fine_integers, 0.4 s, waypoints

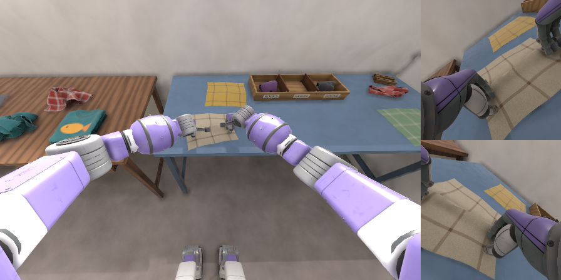R 607 -101 25, 0 0 -100, 99 12 0, 15, tips 15 33 124, 21 62 125, 4 63 125, -13 63 122. L 567 88 25, 0 0 -100, -99 -12 0, 16, tips 15 -32 124, 21 -63 125, 4 -64 125, -13 -62 122. Base. Head 0 54. Camera 122 0 600, 59 0 -81, 0 -100 0
60693,-10075,2489,-20755,-23524,2,1487,1541,3267,12407,2099,6231,12535,422,6277,12539,-1255,6280,12178,56683,8788,2509,23514,-20768,-8,1636,1510,-3196,12401,2129,-6281,12514,370,-6382,12490,-1268,-6210,12195,0,0,0,-6,9426

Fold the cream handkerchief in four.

60988,-10225,1876,-20675,-23610,2,412,1529,3744,12316,2099,5813,12464,423,6022,12483,-1255,6199,12179,56806,8779,1855,23670,-20598,5,416,1543,-3791,12246,2079,-5858,12415,380,-6085,12458,-1269,-6173,12195,6,-4,1,-18,9422
